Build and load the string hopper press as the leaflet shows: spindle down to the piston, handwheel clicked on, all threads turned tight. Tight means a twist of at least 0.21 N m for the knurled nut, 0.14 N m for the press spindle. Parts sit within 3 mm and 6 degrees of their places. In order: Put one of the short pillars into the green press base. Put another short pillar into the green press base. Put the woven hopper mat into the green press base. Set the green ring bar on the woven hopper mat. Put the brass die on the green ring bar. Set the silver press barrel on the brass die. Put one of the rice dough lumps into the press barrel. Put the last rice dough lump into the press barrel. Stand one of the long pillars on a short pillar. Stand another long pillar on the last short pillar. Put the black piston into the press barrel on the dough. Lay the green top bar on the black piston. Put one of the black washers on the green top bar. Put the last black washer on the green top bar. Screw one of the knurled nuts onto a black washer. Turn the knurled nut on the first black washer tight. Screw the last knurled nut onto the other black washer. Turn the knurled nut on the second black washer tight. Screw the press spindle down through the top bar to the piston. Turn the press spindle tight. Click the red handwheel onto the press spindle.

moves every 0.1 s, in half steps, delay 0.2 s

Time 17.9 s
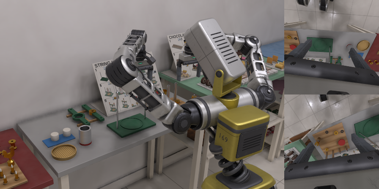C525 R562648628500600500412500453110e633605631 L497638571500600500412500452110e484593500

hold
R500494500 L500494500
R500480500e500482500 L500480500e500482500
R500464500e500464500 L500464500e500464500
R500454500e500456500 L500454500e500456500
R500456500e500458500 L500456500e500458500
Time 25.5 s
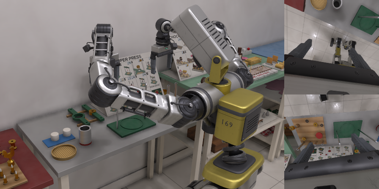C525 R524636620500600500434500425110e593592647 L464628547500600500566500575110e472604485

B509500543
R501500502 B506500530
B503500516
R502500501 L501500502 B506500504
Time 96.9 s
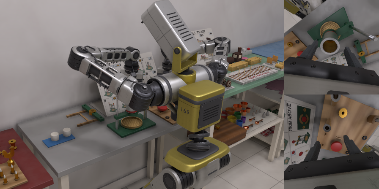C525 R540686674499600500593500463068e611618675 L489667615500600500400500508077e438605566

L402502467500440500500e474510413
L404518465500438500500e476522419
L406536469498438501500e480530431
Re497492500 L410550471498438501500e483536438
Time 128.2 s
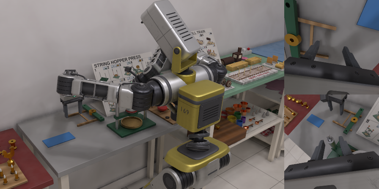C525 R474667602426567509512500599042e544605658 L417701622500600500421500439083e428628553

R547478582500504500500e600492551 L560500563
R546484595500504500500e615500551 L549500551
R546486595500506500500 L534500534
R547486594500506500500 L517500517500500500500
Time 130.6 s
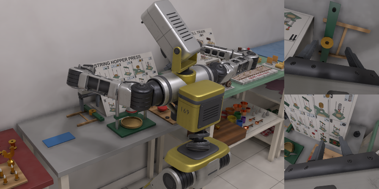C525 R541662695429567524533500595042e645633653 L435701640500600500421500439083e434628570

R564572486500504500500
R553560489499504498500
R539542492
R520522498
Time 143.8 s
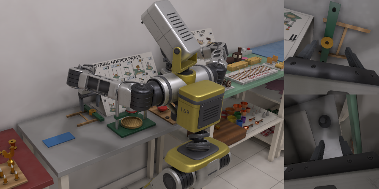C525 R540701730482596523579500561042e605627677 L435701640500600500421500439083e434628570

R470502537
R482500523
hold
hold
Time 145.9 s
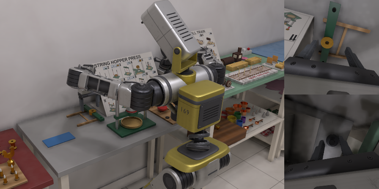C525 R530705738473596511538500593042e591635679 L435701640500600500421500439083e434628570

R500500500500500500466
hold
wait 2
R503496500500518500500
R508492501500536500500e516478501
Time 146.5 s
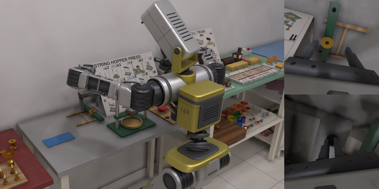C525 R530705738473596511538500593014e591635679 L435701640500600500421500439083e434628570

R513488501500544500500
R514490500500546500500
R515490497500546500500
R515488494500544500500
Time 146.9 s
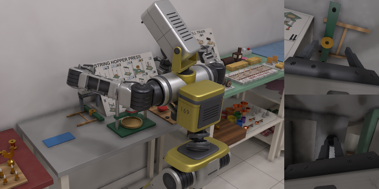C525 R532703738476596517560500580014e594631679 L435701640500600500421500439083e434628570

R526490474500528500500
R540494452499512498500
R549494441
R549490438
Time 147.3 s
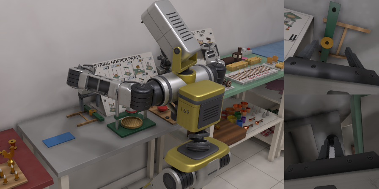C525 R535701736482596523578500563014e599628679 L435701640500600500421500439083e434628570

R549480438500500500500
R550470435e574486469
R550456432
R544446431497496500500
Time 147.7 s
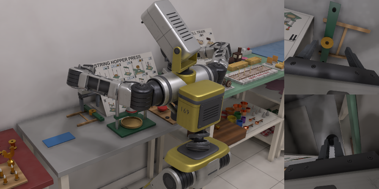C525 R546699722482595524579500561014e615625674 L435701640500600500421500439083e434628570

R518446433499484498500
R485450434499472498500
R451454434499458498500
R427458436499448498500
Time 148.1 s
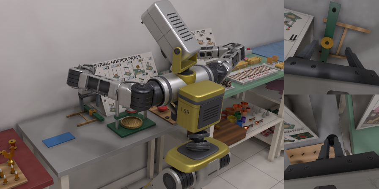C525 R554688708481595523576500565014e630625667 L435701640500600500421500439083e434628570

R417460436500444500500
R417462436498444501500e449466522
R420462437498444501500e445464520
R422460435498446501500e440468519
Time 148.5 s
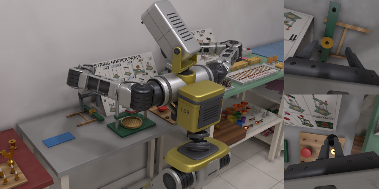C525 R540679694475596515549499587014e624621669 L435701640500600500421500439083e434628570

R424462431500446500500e436472517
R429466428500444500500e436474514
R434470424498444501500e437478511
R440472420498446501500
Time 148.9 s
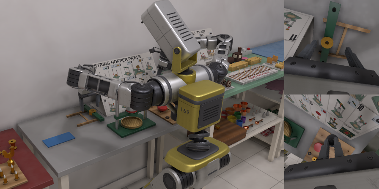C525 R523671679471596503509500600014e611614673 L435701640500600500421500439083e434628570

R447476412500446500500
R452480409500446500500
R456484404498446501500
R459486401498446501500e429486494
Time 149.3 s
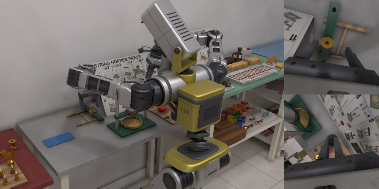C525 R509664659473596490463500593014e593608675 L435701640500600500421500439083e435628570

R462486399500444500500e426484489
R465486400500446500500e422490487
R466488401498446501500e418494482
R468490407498450501500
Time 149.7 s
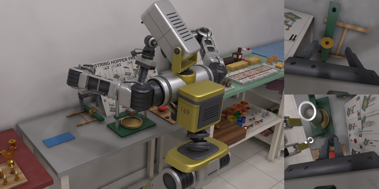C525 R501661640479596481432500574014e581606674 L435701640500600500421500439083e434628570

R473492424500460500500
R480494445500470500500
R491496470498484501500
hold
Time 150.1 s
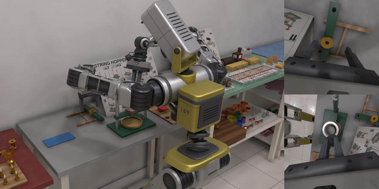C525 R494659619488596474409500542014e562605669 L435701640500600500421500439083e434628570

hold
R500500503500500500500
hold
hold
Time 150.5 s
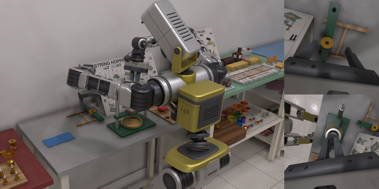C525 R493659617489596473407500538014e561605669 L435701640500600500421500439083e434628570

R494502492
R490506485
R489510488
R494514495
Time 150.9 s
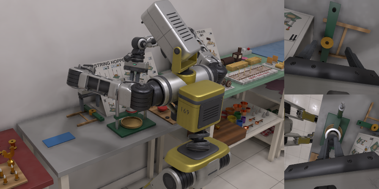C525 R492659616489596473407500538014e561605668 L435701640500600500421500439083e434628570

hold
hold
hold
R500502500
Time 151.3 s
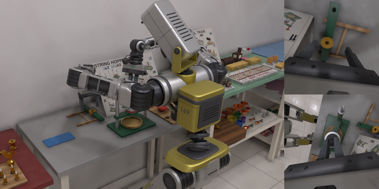C525 R491661615489596473407500538014e558606668 L435701640500600500421500439083e434628570

R500506500
R501510502
R501510502
R500510500
R500510500
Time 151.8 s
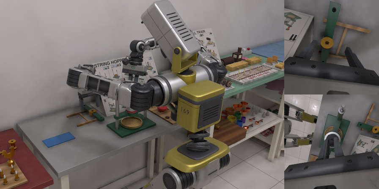C525 R491662615489596473407500538014e558607668 L435701640500600500421500439083e434628570

R502510499
R500510500
R500510500
R500510500
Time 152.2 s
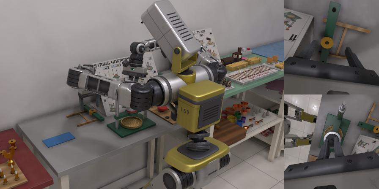C525 R491664615489596473407500538014e558608668 L435701640500600500421500439083e434628570

R500510500
R500510500
R500508500
hold
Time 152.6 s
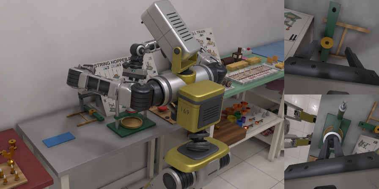C525 R491667615489596473407500538014e558609669 L435701640500600500421500439083e434628570

hold
R500500500500500500522
hold
hold
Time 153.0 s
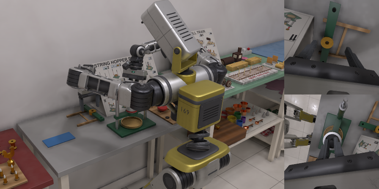C525 R491668615489596473407500538023e558609669 L435701640500600500421500439083e434628570

hold
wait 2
R500474500500500500510 L499518498
R507452500502500499500 L499534498
R536460499505504497500 L499540498
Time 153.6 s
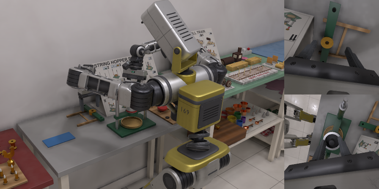C525 R491667615489596473407500538036e558609669 L435701640500600500421500439083e434628570

R568480498508508497500e549468507 L500538500
R590492499509510496500e565466508 L500530500
R599498501511510495500 L500522500
R599502508511510492500
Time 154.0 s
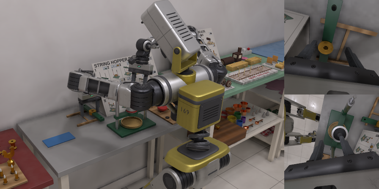C525 R501660615489597477409500541046e564603669 L434709640500600500421500439083e435632571

R596506517510510493500
R590510529510512493500 L500500500
R583512541511512492500e581500506
R577516556511510492500
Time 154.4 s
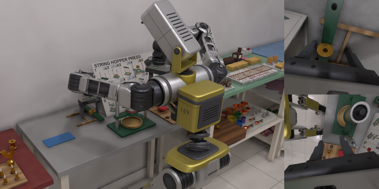C525 R522661617492599486413500549046e579599671 L434711640500600500421500439083e435634571

R574518565511510492500
R568520572510510493500
R563520571510510493500
R550516560509508491500
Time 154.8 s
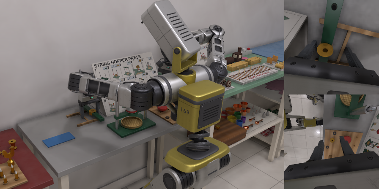C525 R540665632496600495418500557046e603605672 L434712640500600500421500439083e435634571

R536512543507506493500e544518493
R517506524e523504494
R506502508
hold
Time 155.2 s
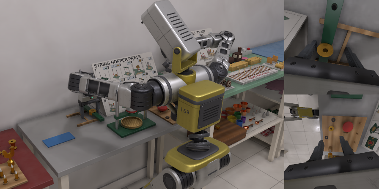C525 R548667641500600500420500560046e613610671 L434712640500600500421500439083e435634571

hold
L500500500500500500460
L500500500500500500460
L500500500500500500460
L500500500500500500460
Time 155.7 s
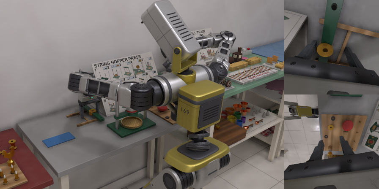C525 R549667641500600500420500560046e614610671 L434712640500600500421500439082e435634571

L501500502500500500460
L501500502500500500490
L501500502500500500490
L501500502500500500490
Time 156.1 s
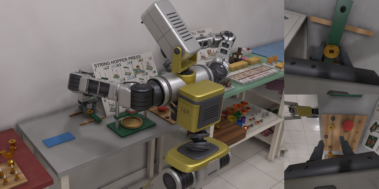C525 R549667641501600500420500560046e614610671 L434712639500600500421500439040e435634571

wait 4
L501474502
L503448498500504500500
L513426483502518499500
L526420464500536500500e484450457
L535416453500548500500e484450450
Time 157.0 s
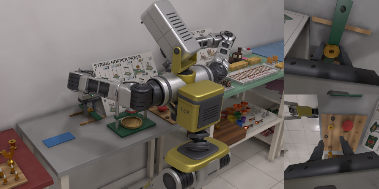C525 R549667641501600500420501560046e614610671 L435705639500600500419500441040e434629568

L542414448500556500500e486454446
L543416447500558500500e490458448
L544416449500558500500e493462453
L550420452497558500500e498466462
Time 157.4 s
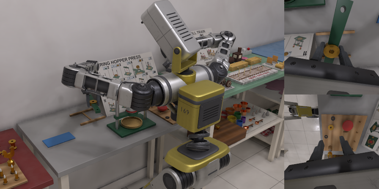C525 R549667641501600500420501560046e614610671 L442690630500600500405500469040e431622560

L556424458497558500500e501470474
L563430467500558500500e504472485
L569436476500558500500e508472497
L578442481500558500500e513468511
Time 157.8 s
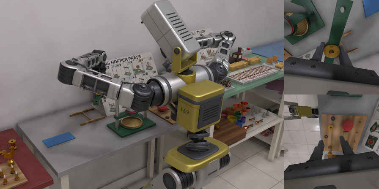C525 R549667641501600500420501560046e614609671 L454672619500600500402500517040e430613551

L583446490499558498500
L589452498499556498500
L590460502500554500500
L574468504500544500500
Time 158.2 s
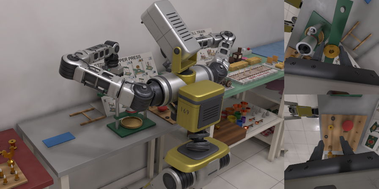C525 R549667641501600500420500560046e614609671 L468661616500600500415500553040e433608553

L554476503500532500500
L528486502499516498500
hold
hold
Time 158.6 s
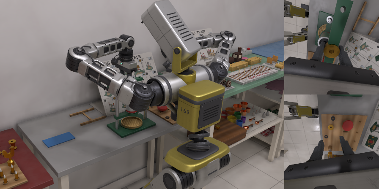C525 R549667641501600500420500560046e614610671 L484655616499600500437500578040e437604562

L500496500
L504496499
L520496498
L534500496
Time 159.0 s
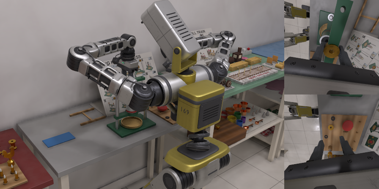C525 R549667641501600500420500560046e614610671 L485654616500600499439501579040e437604563

L529506496
L515510497502502499500e503498505
L505508497e502496499
L502500499500500500500
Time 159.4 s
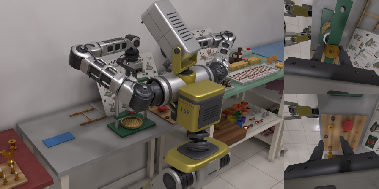C525 R549667641500600500420500560046e614610671 L491655616500600499439500579040e439603566

hold
hold
hold
L499500498
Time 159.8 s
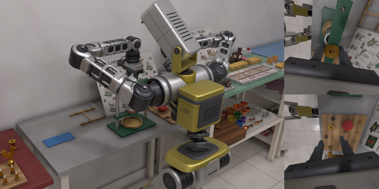C525 R549667641501600500420500560046e614609671 L491656615500600499439500580040e439603566

L499504498
L499508498
L500508500
L500508500
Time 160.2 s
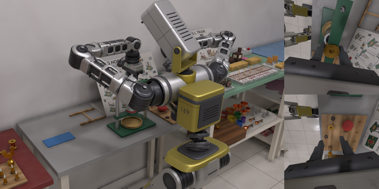C525 R549667641501600500420500560046e614609671 L491657615500600500439500580040e439603566

L500510500
L500508500
L500508497
L500506497
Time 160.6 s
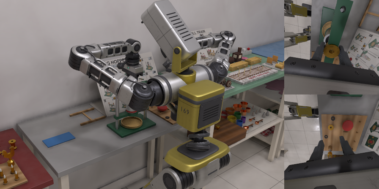C525 R549667641501600500420500560046e614609671 L491660615500600499439500579040e439604566

L500506500
hold
L500496500
hold
hold
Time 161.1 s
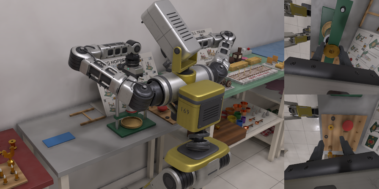C525 R549667641500600500420500560046e614609671 L491661615500600500439500580040e438605566

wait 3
L500500503
L498502504
L497502502
L497500500
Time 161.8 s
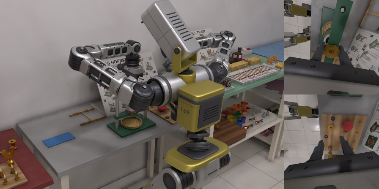C525 R549667641500600500420500560046e614609671 L491661615500600500439500580040e438605566

L498498497
L499498496
L502498496
L504498499
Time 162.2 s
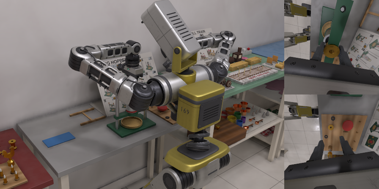C525 R549667641500600500420500560046e614609671 L491662615500600500439500579040e438605566

hold
L501496504
L498496504
L495496503
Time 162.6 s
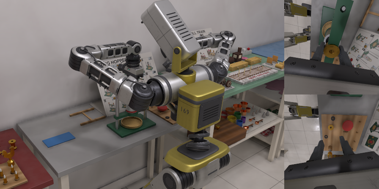C525 R549667641501600500420500560046e614609671 L492662615500600499439500579040e439605567

L497498500
L499498498
hold
hold
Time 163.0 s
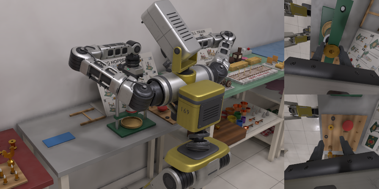C525 R549667641501600500420500560046e614609671 L491662616500600499439501579040e438606567

L500500500
L500506500
L500510500
L500508500
hold
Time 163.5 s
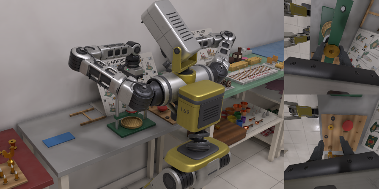C525 R549667641501600500420500560046e614609671 L491663616500600500439500579040e438606567

hold
L500498500
hold
L500502500500500500519
hold
L499500498
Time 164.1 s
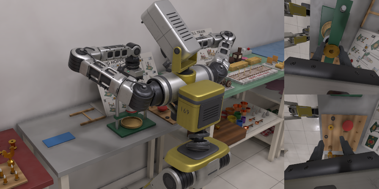C525 R549667641501600500420500560046e614609671 L491665616500600500439500579040e438607567

hold
hold
hold
L502472499
L496444498
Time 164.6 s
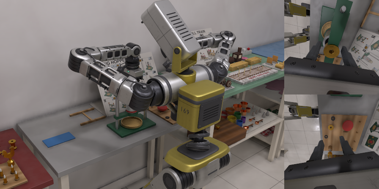C525 R549667641501600500420500560046e614609671 L491664615500600500439500579059e438607567

L477438489
L455448478e487484450
L430464467500502500500
L411480458
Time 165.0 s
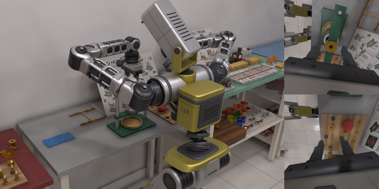C525 R549667641500600500420500560046e614609671 L489655615500600500439500579059e438604564

L401494455500502500500
L401502455
L403508454498502501500e484530416
L403512454498504501500e491528418
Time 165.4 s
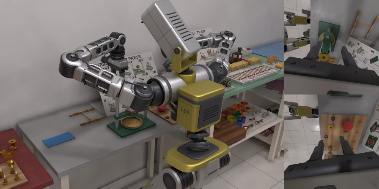C525 R549667641500600500420500560046e614609671 L471650606501600500440500580059e432607547

L401516455
L404520455501502502500
L405522457
L411520458498502501500
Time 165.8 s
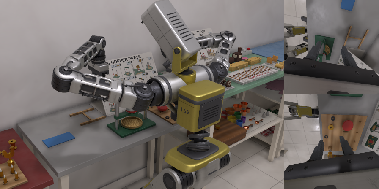C525 R549667641500600500420500560046e614610671 L450652596501600500442500581059e429614529

L426516465498502501500
L445512475
L472508488
hold
